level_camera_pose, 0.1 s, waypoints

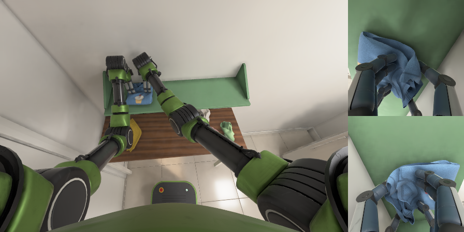R -165 618 591, -6 100 -6, 5 -6 -100, 38, tips 0 -28 146, 12 27 146, -12 27 146. L -267 618 582, 8 100 -5, -23 6 97, 38, tips 0 28 146, 12 -27 146, -12 -27 146. Base. Camera 1830, 0 85 52, 100 0 0
R459655398494600494505494400038t500500500i500500500m500500500 L433655396508600495477506597038t500500500i500500500m500500500 B500500500

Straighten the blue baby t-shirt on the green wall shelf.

R459655400494600496505497400038i500502500 L433655398507600498476503597026t500493498i500506499m500506499
